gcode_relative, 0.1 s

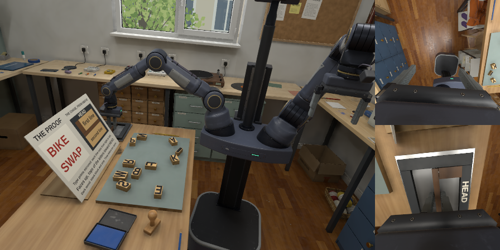R 170 -737 32, 0 1 -100, 23 -97 0, 18. L 443 218 414, 0 0 -100, 0 -100 0, 110. Base. Camera 1176 -52 667, -87 -21 -45, -28 96 8

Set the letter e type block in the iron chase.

T1 G91 G1 X1.2 Y4.0 Z13.7 A0.1 B0.1 C-0.5 S18.3
